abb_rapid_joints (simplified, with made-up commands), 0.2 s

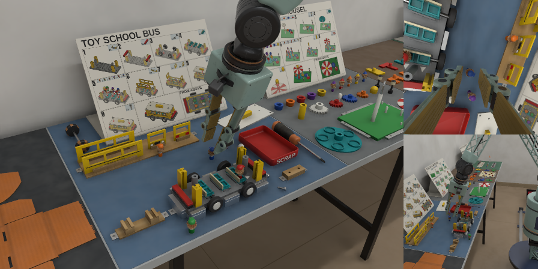R joints 56 33 115 -22 18 -46, 431 -660 74, 6 -29 -96, 17 -94 29, 37. Torso joints 22. Base. Camera 860 -19 579, -44 -72 -54, -86 51 2
MoveAbsJ [55.9,32.9,114.9,-22.2,17.6,-45.9], v10, fine, tool0;
g_MoveTo 36.6;
Set_torso [22.3];
Set_base [0.0,0.0,0.0];

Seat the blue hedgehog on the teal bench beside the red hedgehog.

MoveAbsJ [55.6,32.7,115.9,-26.1,16.1,-42.4], v80, fine, tool0;
Set_base [0.0,0.2,0.0];
